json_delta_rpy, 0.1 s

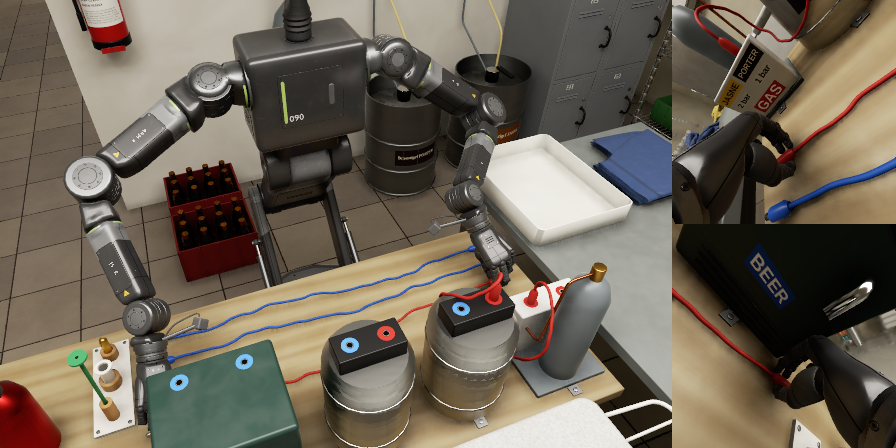R 542 -482 18, 18 -22 -96, 98 10 16, 14, tips 14 30 125, 24 59 126, 6 60 126, -10 40 66, -21 39 60. L 442 335 18, 12 25 -96, -99 -3 -14, 17, tips 14 -29 124, 24 -61 125, 6 -61 125, -10 -40 66, -22 -39 60. Base. Camera 1150 -304 1002, -71 23 -67, 34 94 -3

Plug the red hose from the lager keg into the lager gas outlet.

{"right": {"grip": 0.00, "thumb": {"thumb_x": 0.8, "thumb_y": 1.4, "thumb_z": -1.8}, "index": {"index_x": -0.8, "index_y": 2.3, "index_z": -0.7}, "middle": {"middle_x": 0.0, "middle_y": 1.6, "middle_z": -0.8}}, "left": {"grip": 0.00, "thumb": {"thumb_x": 0.1, "thumb_y": -1.2, "thumb_z": 0.0}, "index": {"index_x": 0.0, "index_y": 1.9, "index_z": 0.0}, "middle": {"middle_x": 0.0, "middle_y": 1.9, "middle_z": 0.1}}}
